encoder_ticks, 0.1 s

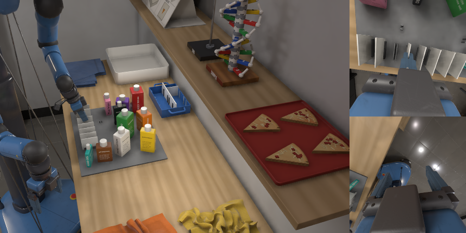R joints 13 4 110 0 -115 -13, 439 -299 152, 0 0 -100, 0 -100 0, 94. L joints -36 -48 131 -17 -80 84, 180 224 76, 21 21 -96, 71 -70 0, 2. Torso joints 732. Base. Camera 1168 -848 1133, -33 73 -59, 90 44 4
2196,2097,3302,2048,745,1899,94,1640,1500,3537,1852,1134,3003,2,732,0,0,2048

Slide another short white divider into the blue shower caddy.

2197,2097,3302,2048,745,1899,94,1678,1499,3573,1855,1110,2956,0,732,0,0,2048
